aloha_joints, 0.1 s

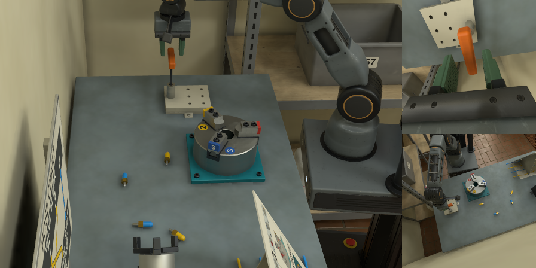R joints 13 30 72 0 79 -110, 570 -114 183, 0 0 -100, 99 14 0, 40. Torso joints 442. Base. Camera 469 1470 1162, 0 -78 -63, -100 -4 5
[0.219, 0.516, 1.248, -0.004, 1.380, -1.926, 0.43, 0.442, 0.000, 0.000, 0.000]

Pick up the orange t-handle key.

[0.217, 0.525, 1.283, -0.004, 1.337, -1.915, 0.43, 0.442, 0.000, 0.000, 0.000]
